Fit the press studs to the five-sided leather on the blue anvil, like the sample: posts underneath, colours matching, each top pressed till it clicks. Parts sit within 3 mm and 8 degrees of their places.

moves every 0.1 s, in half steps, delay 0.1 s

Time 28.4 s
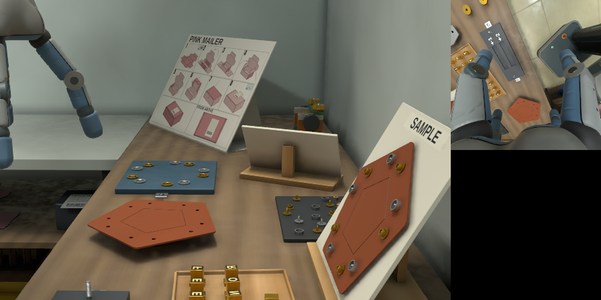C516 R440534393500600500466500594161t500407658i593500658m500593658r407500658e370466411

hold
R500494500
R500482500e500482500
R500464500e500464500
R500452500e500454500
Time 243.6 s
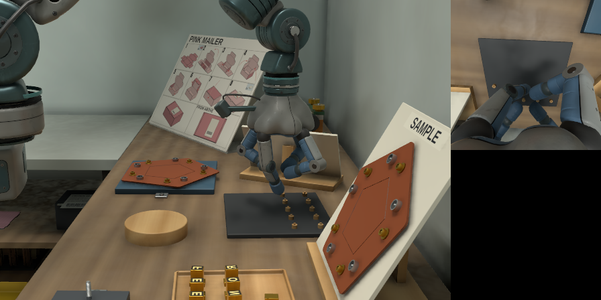C516 R522578477500600500566500575002t500500658i521500624m500521624r479500625e468469458

R500530500
R498528501
R498522501
R500514500
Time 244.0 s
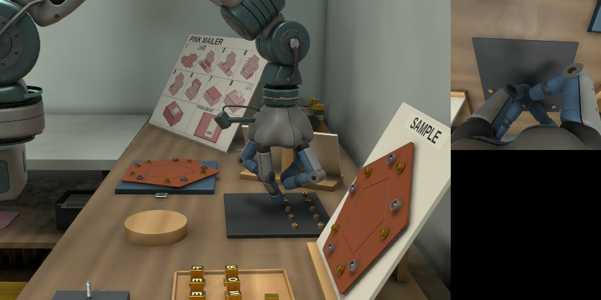C516 R522583477500600500566500575002t500500658i521500624m500521624r479500625e470472459

R506506499
R512502498
R517502497
R521500497
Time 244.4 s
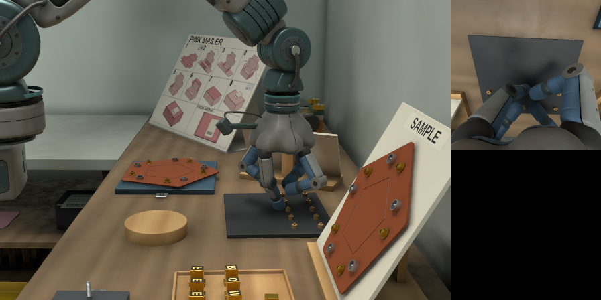C516 R523585476500600500566500575002t500500657i521500624m500521624r479500625e471473459

R529500495
R539502492
R541502491
R541502491
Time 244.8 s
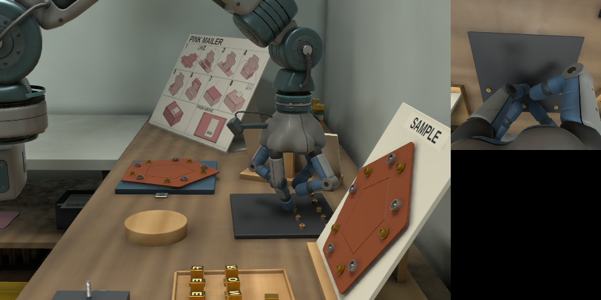C516 R529585475500600500566500575003t500499658i521500624m500521624r479500625e475476459

R537502493t500501500
R537502493
R537502493
R539502492t500501499
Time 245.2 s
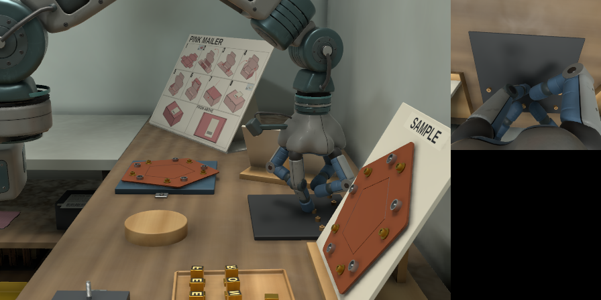C516 R536585474500600500566500575002t500500658i521500624m500521624r479500625e479480459

R535502492
R529502495
R523500496
R519500496
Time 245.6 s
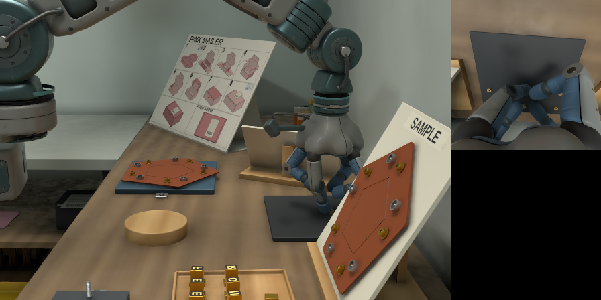C516 R542585473499600500566500575002t500500657i521500624m500521624r479500625e482483459

hold
hold
hold
Rt500500501
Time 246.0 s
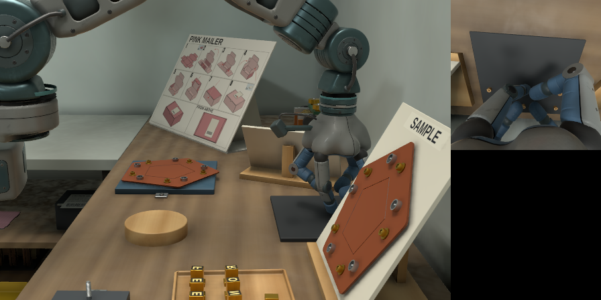C516 R545585472500600500566500575002t500501657i521500624m500521624r479500625e483484459

hold
R496498500
R492492502
R492482502
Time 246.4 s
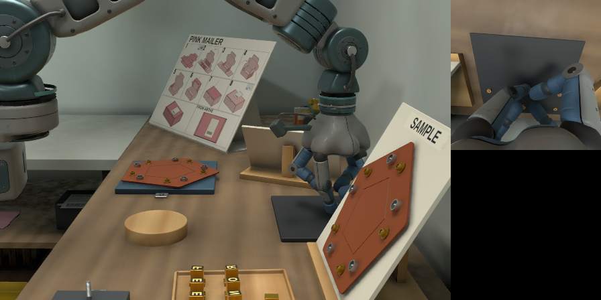C516 R544584472500600500566500575002t500500658i521500624m500521624r479500625e483484459

R493472499
R482458496
R468442493
R450430489e448446477
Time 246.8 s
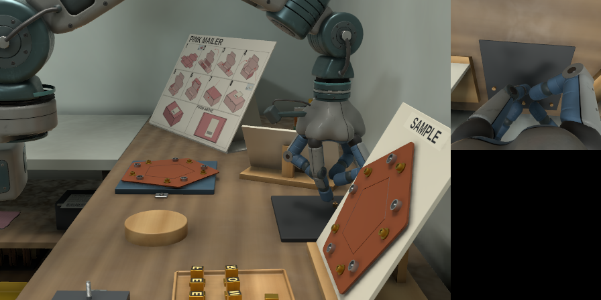C516 R541577472500600500566500575002t500500658i521500624m500521624r479500625e480479458

R437424485
R428424483
R428426486
R438438487
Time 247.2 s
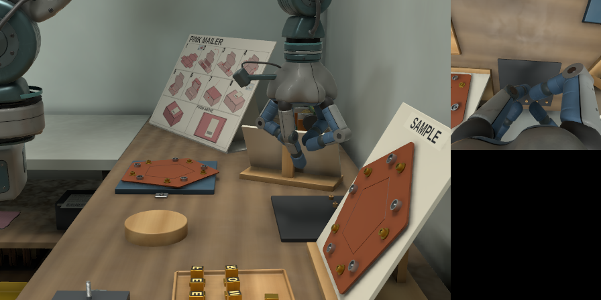C516 R526559469501600500566499575002t500500658i521500624m500521624r479500625e462463452

R449450487
R464466493
R477480497
R490490499
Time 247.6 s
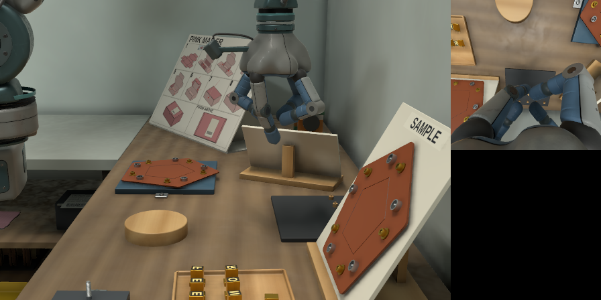C516 R518552467501600500566499575002t500500658i521500624m500521624r479500625e454458449

hold
R500500500
hold
hold
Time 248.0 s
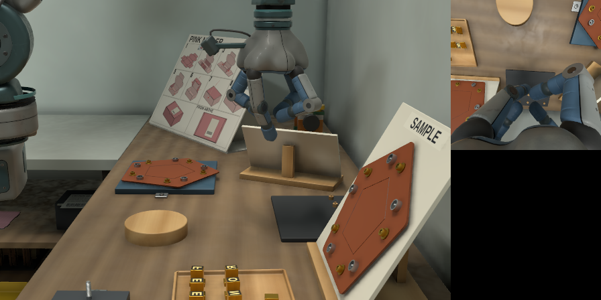C516 R517551467500600500566500575002t500500658i521500624m500521624r479500625e453457449

hold
hold
hold
hold
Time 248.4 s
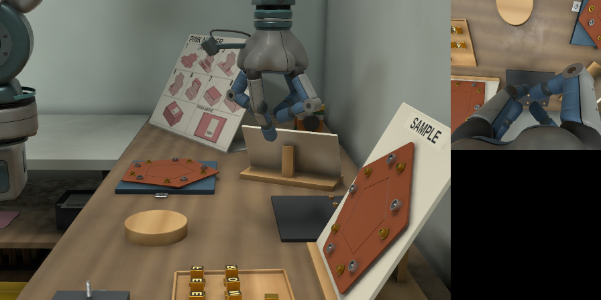C516 R517551467500600500566500575002t500500658i521500624m500521624r479500625e453457449

hold
hold
hold
hold
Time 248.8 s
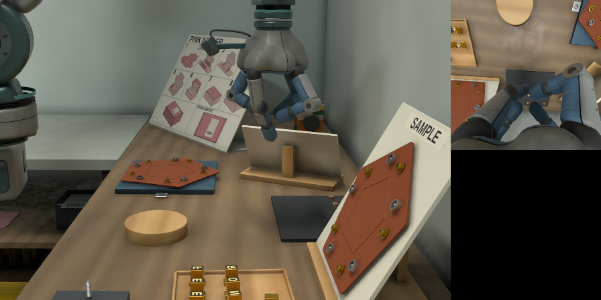C516 R517551467500600500566500575002t500500658i521500624m500521624r479500625e453457449

done
